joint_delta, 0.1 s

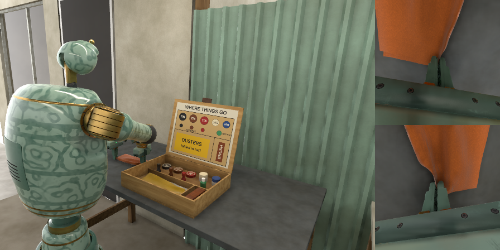R joints 75 -16 -90 44 93 -90 -11, 513 109 15, 9 2 -100, 98 18 9, 3. L joints 74 58 -92 99 95 -82 -11, 464 329 14, 5 1 -100, -98 -19 -5, 3. Torso joints 322. Base. Camera -371 -969 599, 74 63 -23, 65 -76 4

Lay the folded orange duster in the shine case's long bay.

R501500501500502497501497 L502501500500503498499497 B500500500
